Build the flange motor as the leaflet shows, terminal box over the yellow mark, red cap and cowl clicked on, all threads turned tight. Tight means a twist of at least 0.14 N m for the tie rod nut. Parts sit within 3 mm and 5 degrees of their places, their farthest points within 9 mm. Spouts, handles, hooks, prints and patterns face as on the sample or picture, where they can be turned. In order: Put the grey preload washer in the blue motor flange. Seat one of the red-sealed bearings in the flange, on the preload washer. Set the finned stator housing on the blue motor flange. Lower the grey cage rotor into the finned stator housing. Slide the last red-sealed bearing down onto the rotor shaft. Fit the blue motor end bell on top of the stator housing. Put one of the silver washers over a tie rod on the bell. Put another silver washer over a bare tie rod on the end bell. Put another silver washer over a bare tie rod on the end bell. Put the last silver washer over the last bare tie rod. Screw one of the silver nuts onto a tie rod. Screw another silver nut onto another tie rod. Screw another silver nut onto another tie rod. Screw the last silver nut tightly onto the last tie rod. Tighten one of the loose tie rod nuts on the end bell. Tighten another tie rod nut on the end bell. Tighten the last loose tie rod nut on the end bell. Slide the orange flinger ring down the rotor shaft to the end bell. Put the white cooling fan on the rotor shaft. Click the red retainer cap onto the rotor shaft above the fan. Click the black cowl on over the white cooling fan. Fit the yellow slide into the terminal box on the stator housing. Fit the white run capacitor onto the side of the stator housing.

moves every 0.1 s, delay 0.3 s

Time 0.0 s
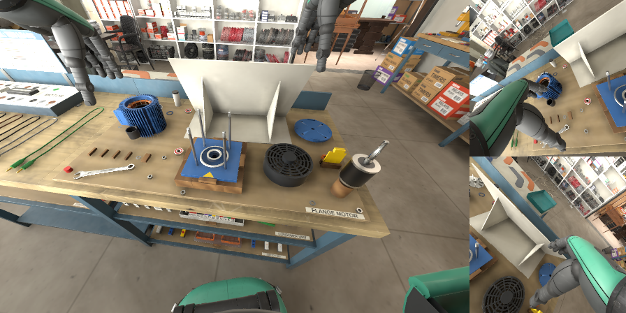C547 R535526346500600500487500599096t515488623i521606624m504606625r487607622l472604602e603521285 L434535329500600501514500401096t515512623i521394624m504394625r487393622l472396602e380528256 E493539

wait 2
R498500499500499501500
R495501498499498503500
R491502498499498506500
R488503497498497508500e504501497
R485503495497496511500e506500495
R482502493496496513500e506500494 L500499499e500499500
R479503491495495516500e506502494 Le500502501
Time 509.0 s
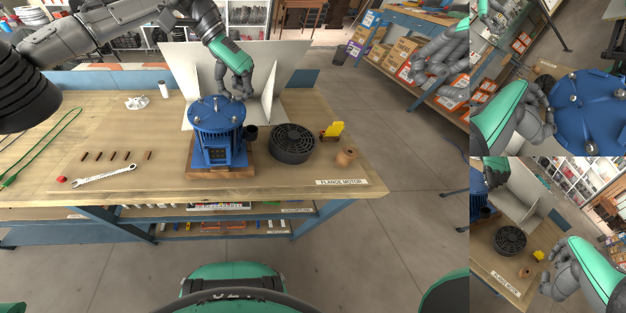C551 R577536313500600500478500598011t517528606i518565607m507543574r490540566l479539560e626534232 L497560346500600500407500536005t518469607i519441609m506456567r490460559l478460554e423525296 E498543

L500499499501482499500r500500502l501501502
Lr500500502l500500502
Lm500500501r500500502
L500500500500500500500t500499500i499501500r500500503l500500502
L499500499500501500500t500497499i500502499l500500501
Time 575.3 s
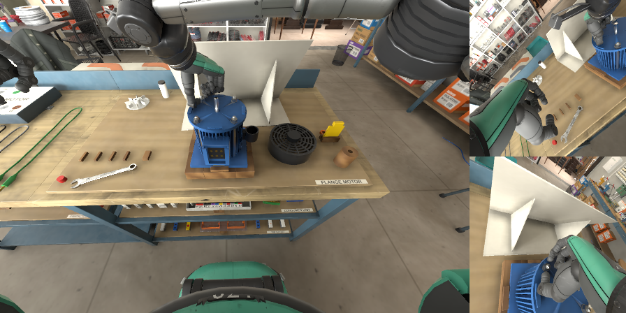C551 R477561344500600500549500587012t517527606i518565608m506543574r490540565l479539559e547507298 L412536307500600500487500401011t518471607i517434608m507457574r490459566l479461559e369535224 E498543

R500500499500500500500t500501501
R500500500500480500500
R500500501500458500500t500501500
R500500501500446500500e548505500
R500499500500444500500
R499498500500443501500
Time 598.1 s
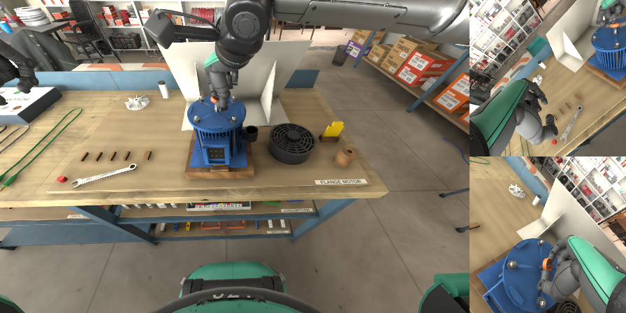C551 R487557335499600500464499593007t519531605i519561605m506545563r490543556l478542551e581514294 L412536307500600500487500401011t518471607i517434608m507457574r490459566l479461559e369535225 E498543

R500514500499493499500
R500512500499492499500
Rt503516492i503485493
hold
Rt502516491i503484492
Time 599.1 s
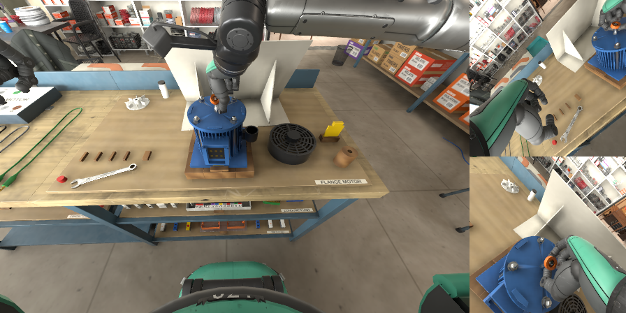C551 R488560334499600500472499596000t518536605i519556605m506545563r490543556l478542551e580515295 L412536307500600500487500401011t518471607i517434608m507457574r490459566l479461559e369535225 E498543

Rt500499500
Rt500498500i500503500
Rt500497500i500503500
Rt500494501i499506501m500499502r500499501l500499501
Rt499490502i498510502m500499505r500500503
Rt500492502i499509502m500498507r500499504l500498505
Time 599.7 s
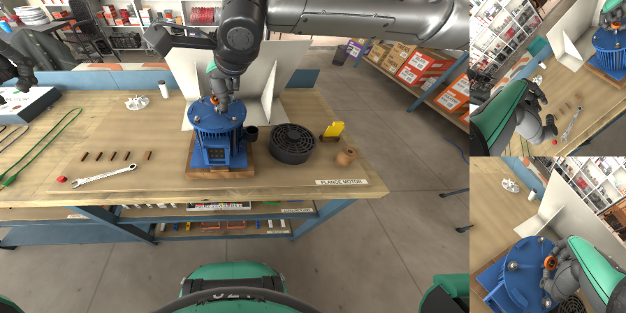C551 R488560334500600500471500596003t517534605i519558605m506545563r490543556l478542551e580515295 L412536307500600500487500401011t518471607i517434608m507457574r490459566l479461559e369535224 E498543

Rt500495500i499506501m500500506r500499503l500499504
Rm500500504r500498506l501498504
Rm500500505l501498503
Ri500501500m500501506r500499505l501499503
R499498499500500501500m500501506r500500502
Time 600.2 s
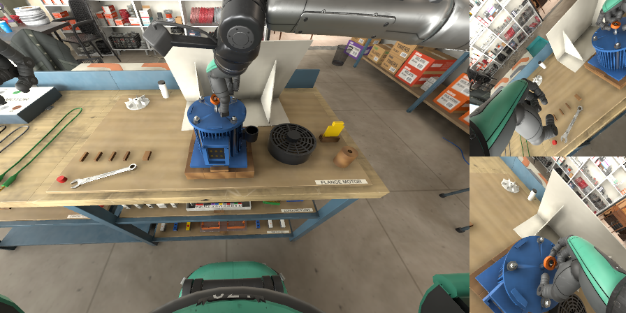C551 R488559334499600500471500596017t517524607i517569608m506543570r490542560l478540555e580515295 L412536307500600500487500401011t518471607i517434608m507457574r490459566l479461559e369535225 E498543

R499495499499500503500m500501505
R498492499499500505500m500500501l500501501
R497490500498500506500
R497490500498500505500
R498493499499500504500m500499498e503497498
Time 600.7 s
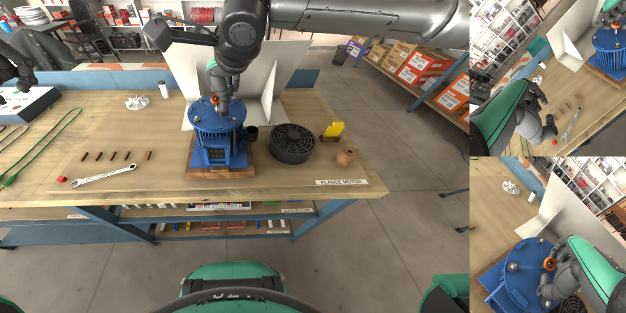C551 R488558334497600499471500596018t517524606i517570608m506544578r490540566l479538559e581515295 L412536307500600500487500401011t518471607i517434608m507457574r490459566l479461559e369535224 E498543

R499497499m500499497
Rm500500498
hold
Rt500505500i500495500
hold
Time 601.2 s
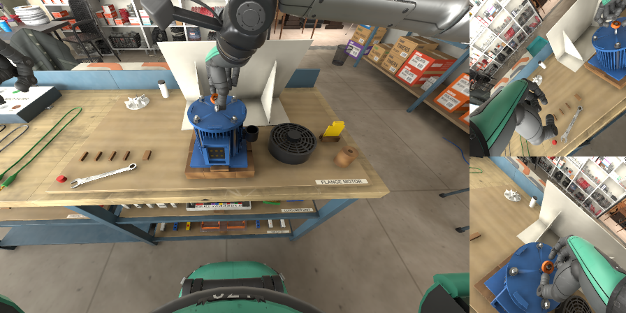C551 R486555334490599497471500596018t517524606i517570608m506543575r490541566l479539559e583515294 L412536306500600500487500401011t518471607i517434608m507457574r490459566l479461559e369535224 E498543

Ri500495500
Rt500498500i501495500
Rt500499499i500498499
Rt500502498i500497498m500500498r500500499l500500499
R500501500t501505498i501496498m500500497r500500498l500500498
R500503500m500500497r500500497
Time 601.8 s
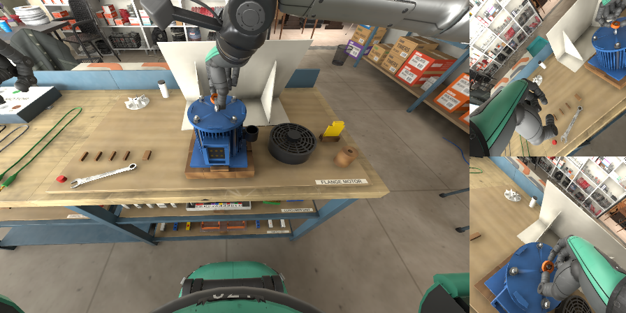C551 R486555334490599497471500596012t517527607i518564608m506544575r490541566l479539559e583515294 L412536306500600500487500401011t518471607i517434608m507457574r490459566l479461559e369535225 E498543

R500507500t500503500
R500510501t500502500
R500512501
R500514502
R499513502t500503500i500497500l501501499
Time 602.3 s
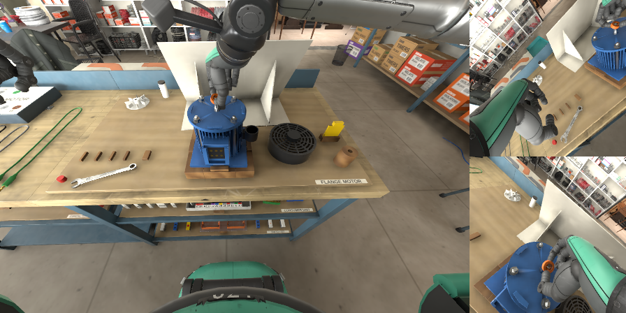C551 R486556334490599497471500596009t518529605i518563607m506544571r490541563l478539557e583515294 L412536306500600500487500401011t518471607i517434608m507457574r490459566l479461559e369535225 E498543

R499511500t500504499i500496500m500499500
R499511498t500505499i500496499m500500501r500500499
R499512498t499501501i499503501m500499505r500500502l500499503
R499513498i499504502m500498507
Rt499500502l500500502
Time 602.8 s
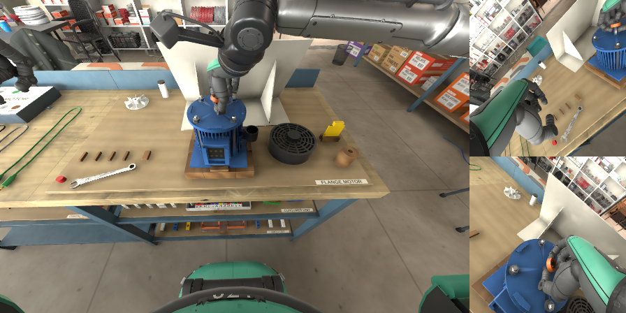C551 R486560334489599498471499596004t518532605i519558606m506544568r490541563l479540557e583517294 L412536306500600500487500401011t518471607i517434608m507457574r490459566l479461559e369535224 E498543

Rt500500501m500500506r500500502l500500501
Ri500502501m500502505
R499500500500500500500t501499502
hold
Rt501498502
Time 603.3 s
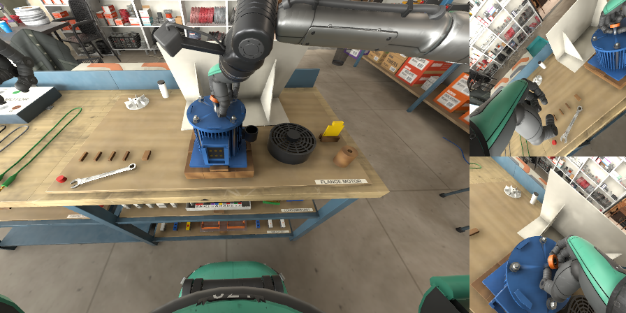C551 R487562334489599497471499596002t517534605i518560607m506542574r490540565l479539559e583518294 L412536306500600500487500401011t518471607i517434608m507457574r490459566l479461559e369535225 E498543

hold
Rm499500500
R499501500
R500501500m500500499
R501500501t501499501
R502500501m500500498
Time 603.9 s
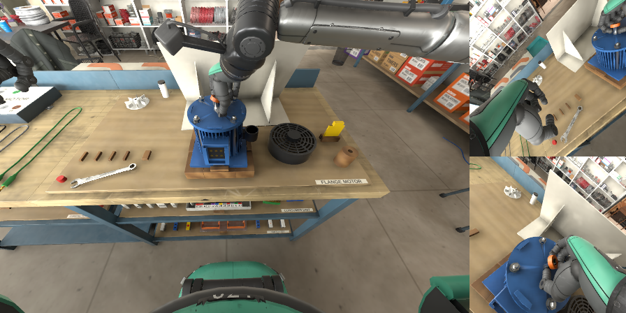C551 R487561334489599497471499596004t517533607i518562608m506544577r490540566l479539560e584518294 L412536306500600500487500401011t518471607i517434608m507457574r490459566l479461559e369535225 E498543

R503500501t501499501i500499500m500500498
R503500501m500500498
R504500501
R504500501t499499500
R503500501
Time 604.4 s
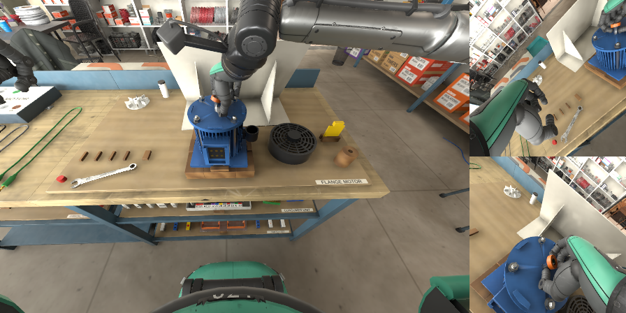C551 R488561334489599497471499596005t518532607i518562608m506544575r490540566l479539560e585518294 L412536306500600500487500401011t518471607i517434608m507457574r490459566l479461559e369535225 E498543

hold
Rt499500500
hold
hold
Rt499501499
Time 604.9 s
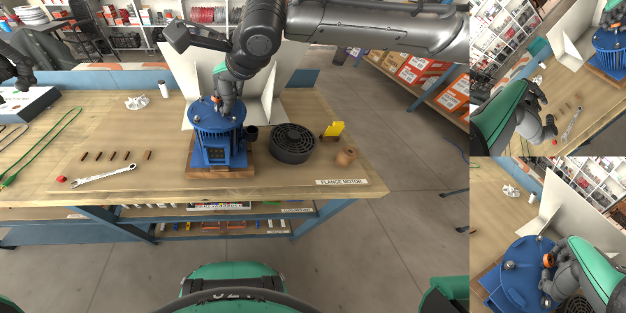C551 R489561335489599497471499596005t518532607i518561608m506544574r490540566l479539560e586518293 L412536306500600500487500401011t518471607i517434608m507457574r490459566l479461559e369535224 E498543

Rt499498499i499503500
Rt499492500i498509500
Rt499488501i498512500
Rt500491501
hold
Rt500498500i500501500
Rt500499499
R500498499498497504500
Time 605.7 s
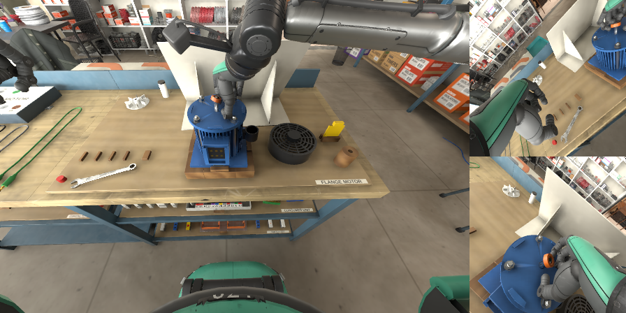C551 R489561335489599497471499596022t516521607i516573608m506544574r490540566l479539560e586518293 L412536306500600500487500401011t518471607i517434608m507457574r490459566l479461559e369535224 E498543

R499496499496494508500
R499494500494492511500
R498494500493491513500
R498493500493490515500 L500500500
R498493500493490516500
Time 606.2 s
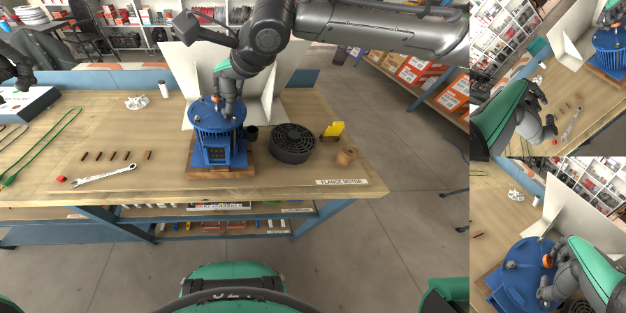C551 R488560334482598493466501594023t516520606i517573608m506544574r490540566l479539560e588520292 L412536306500600500487500401011t518471607i517434608m507457574r490459566l479461559e369535224 E498543

R498494500493489515500
R497494500493490515500
R497495500494491513500
R498496500495493510500
R499498500497496506500
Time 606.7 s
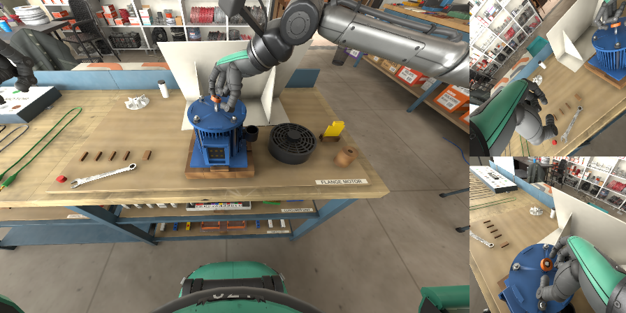C551 R486556334459587473447501585023t516520606i517573608m506544574r490540566l479539560e595530289 L412536306500600500487500401011t518471607i517434608m507457574r490459566l479461559e369535224 E498543

hold
hold
R500499500
hold
hold
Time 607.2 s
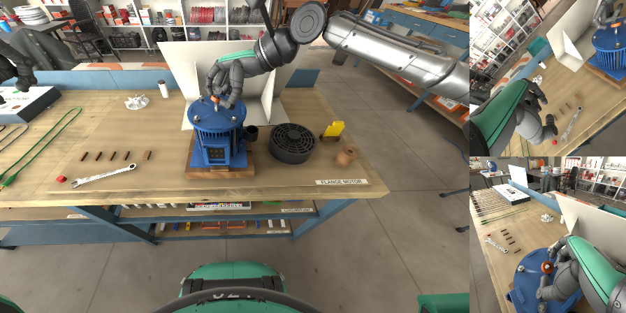C551 R485555333453581466442500581023t516520606i517573608m506544574r490540566l479539560e596534289 L412536306500600500487500401011t518471607i517434608m507457574r490459566l479461559e369535224 E498543

R501500500t500502501i500497500
Rt501505501i501495500
Ri501495500
Ri500495500
Rt500502500i500495500
Rt500502499i501495500
Rt500503500i501495500
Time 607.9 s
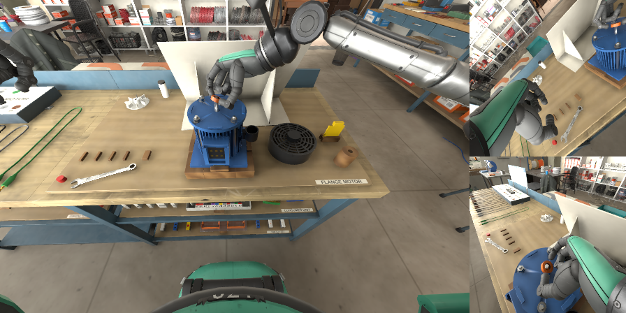C551 R485555334453581466442500581016t517525607i517568608m506544574r490540566l479539560e596534289 L412536306500600500487500401011t518471607i517434608m507457574r490459566l479461559e369535224 E498543

Rt500498500i501495500
Ri500497500
Rt501508497i501493496m500500499r500500499l500500499
Rt501517493i502486491m500500497r500500497l501500497
Rt502522490i504482488m500500497
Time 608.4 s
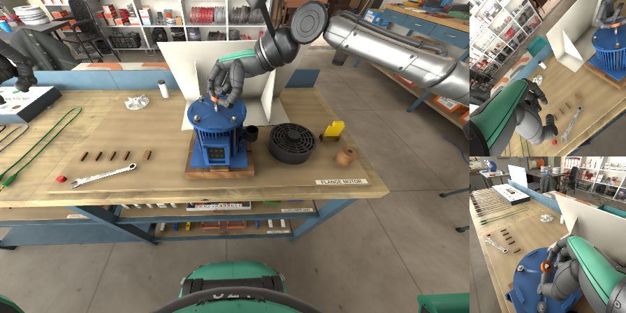C551 R485555334452581466442500581013t517525607i518562609m506544574r490540566l479539560e596534289 L412536306500600500487500401011t518471607i517434608m507457574r490459566l479461559e369535224 E498543

R501499499500500499500m500500497r500500497l501501497
R501498500502500496500t503521490i505480487m500500497r500500497l501500497e498491501
R500498500504500492500m500500497l500500498
R500498500506500490500t502518491i504480487m500500497r500500497l500500498
R499498500506500489500t502515493i504482489m500500497l500500498
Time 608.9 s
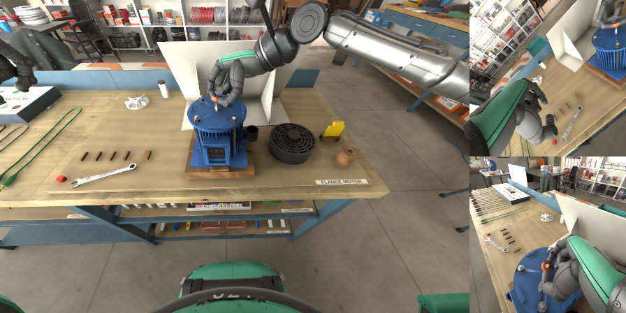C551 R486555333454582466442500581007t517530606i518561608m506544570r490540562l479540556e596534289 L412536306500600500487500401011t518471607i517434608m507457574r490459566l479461559e369535224 E498543

R499498500506500489500t501510496i503486492m500500497r500501497l500501498
R499498500506500489500t501507497i502488494m500500497l500501498
R499499499506500489500t501510495i503486492m500500497r499501498l500501498
R499499499506500489500t501509495i502487492m500501498r499501498
R499499499506500489500t501510495i501486492l500501499
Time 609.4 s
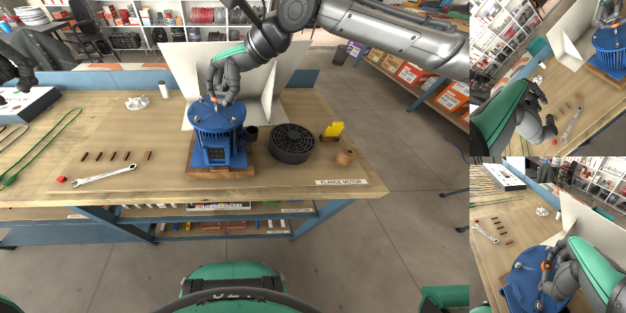C551 R486555334471593477442503581007t517530607i519562609m506544565r491541558l479540552e591526292 L412536307500600500487500401011t518471607i517434608m507457574r490459566l479461559e369535224 E498543

R499499499506500490500t502512494i500484490r500501499
R499499500506500490500t502510495i501486492r500502499
R499499500505500490500t502507496i501488493
R499499500503500493500t501509496i501487493
Rt501508496i501488493
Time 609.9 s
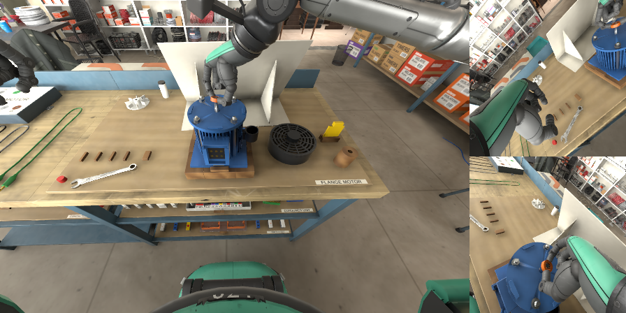C551 R487555334488598486443504582008t517530607i519561609m506545563r490542556l478541551e587522293 L412536307500600500487500401011t518471607i517434608m507457574r490459566l479461559e369535224 E498543

Rt501510495i503486492
Rt501512494i503485491
R500500500501500500500t501511495i503486492m500501499
R500500499504500498500t501508496i503488494e500492498
R499499499507500496500
R499499499509500495500i501488493
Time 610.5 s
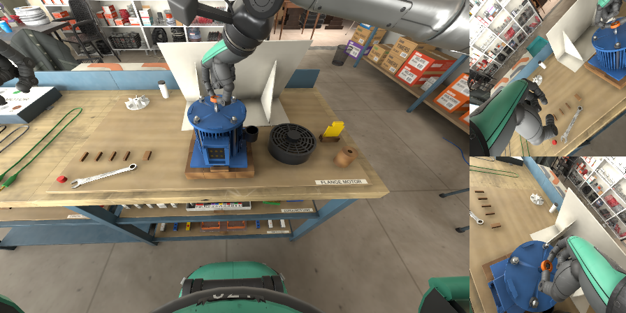C551 R487555334496599490443506582008t518530607i518561608m506545563r490543555l478542551e584519294 L412536307500600500487500401011t518471607i517434608m507457574r490459566l479461559e369535224 E498543

R499499499510500495500t501509496i501487493m500499501
R499499499510500494500t501511494i501485491
R499499499509500495500t501508496i502488493
R499499500506500497500i502488493
R500499500t501510495i503486492
